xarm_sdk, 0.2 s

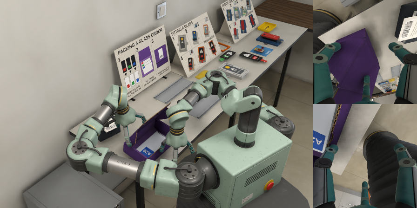R 328 48 57, 0 -1 -100, -94 -34 1, 142, tips 0 -78 148, 71 41 147, -70 41 147. L 497 174 149, 11 -26 -96, 91 40 -1, 125, tips 0 70 146, 61 -36 146, -64 -29 146. Base. Camera -509 704 1134, 67 -44 -60, -55 -83 0
right.set_servo_cartesian([328.0, 47.8, 56.8, 179.7, -0.3, -70.2])
right.set_gripper_position(850)
right.move_thumb(0.0, -77.7, 148.3)
right.move_index(71.2, 41.4, 146.8)
right.move_middle(-70.5, 40.7, 146.9)
left.set_servo_cartesian([497.2, 173.7, 149.0, -179.6, 16.6, 113.9])
left.set_gripper_position(745)
left.move_thumb(0.0, 70.0, 146.4)
left.move_index(61.1, -35.5, 146.4)
left.move_middle(-63.7, -29.2, 146.3)
base.move(0.0, 0.0, 0.0)

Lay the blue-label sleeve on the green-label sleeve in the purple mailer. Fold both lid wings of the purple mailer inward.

right.set_servo_cartesian([331.0, 48.6, 56.6, 179.8, -0.1, -70.2])
right.move_thumb(0.0, -89.3, 143.3)
right.move_index(70.7, 41.0, 146.7)
right.move_middle(-71.1, 40.0, 147.1)
left.set_servo_cartesian([513.8, 177.1, 161.0, -179.7, 14.6, 114.9])
left.set_gripper_position(747)
left.move_thumb(0.0, 70.3, 146.3)
left.move_index(60.3, -36.3, 146.4)
left.move_middle(-57.3, -41.8, 146.5)
base.move(-0.1, 0.2, 0.0)
